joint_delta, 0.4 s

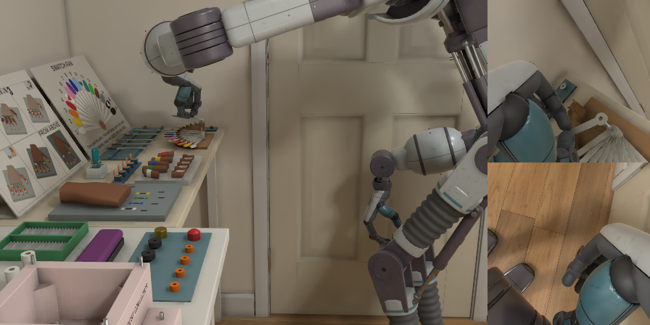R joints -9 13 -16 109 3 -75 8, 166 -155 446, -62 -13 -77, 75 17 -63, 37, tips 21 29 153, 30 87 155, 6 87 154. L joints 91 50 -78 90 102 -54 -52, 748 182 854, 6 -1 -100, -16 99 -2, 0, tips 24 -46 133, 27 -70 136, 9 -54 86. Torso joints 462. Base. Camera -383 1488 1204, 55 -79 -28, -82 -57 -2

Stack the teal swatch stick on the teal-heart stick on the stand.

R500500500500500500500499t500500500i500500499m500500500 L498499500498499501499500t501498499i501502498m500500501 B500500500
